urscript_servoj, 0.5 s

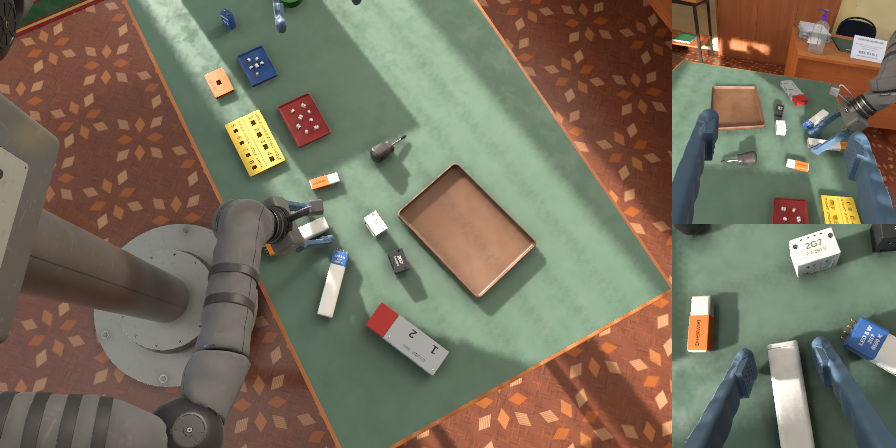R joints 71 4 -110 92 -162 70 58, 489 137 24, 42 27 -87, 53 -85 0, 56. L joints -15 62 26 94 -75 87 -97, 467 441 301, 48 -82 -31, -86 -51 1, 124. Camera 566 -124 1055, -4 25 -97, 99 11 -1
servoj([1.2327, 0.0754, -1.9283, 1.6089, -2.8257, 1.2173, 1.0097]) # right
rq_move(139) # right
servoj([-0.2592, 1.0790, 0.4554, 1.6433, -1.3028, 1.5144, -1.7015]) # left
rq_move(0) # left

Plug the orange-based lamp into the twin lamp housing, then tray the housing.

servoj([1.2260, 0.0737, -1.9289, 1.6009, -2.8290, 1.2120, 1.0094]) # right
rq_move(222) # right
